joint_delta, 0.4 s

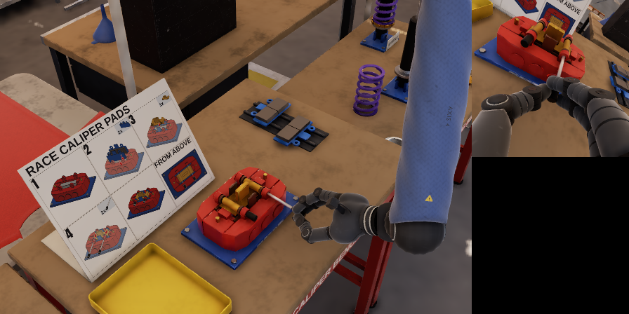R joints 128 -10 -134 137 -76 -46 -59, 675 26 87, 86 6 -51, 28 -89 37, 0, tips 0 -10 175, 15 4 175, -15 19 178. Torso joints 588. Base. Camera 220 689 1000, 52 -52 -68, -72 -69 -2

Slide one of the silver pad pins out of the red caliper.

R502503502500501502496507t500495500i500504500m500505500
